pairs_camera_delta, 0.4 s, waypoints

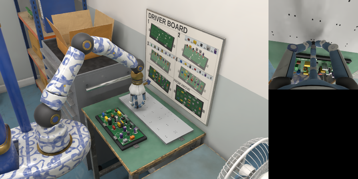R 17 88 1401, 1 84 54, 23 53 -82, 12, tips 0 -13 147, 12 7 147, -12 7 147. Base. Camera 879, -1 -84 -55

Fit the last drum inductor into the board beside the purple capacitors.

position x=-30 y=+5 z=-80 rotation rx=+0.1 ry=+0.0 rz=-0.1 grip=-12 thumb thumb_x=+0 thumb_y=+5 thumb_z=-2 index index_x=-5 index_y=-3 index_z=-2 middle middle_x=+5 middle_y=-3 middle_z=-2 | base forward=+0 left=+0 turn_left=+0.0
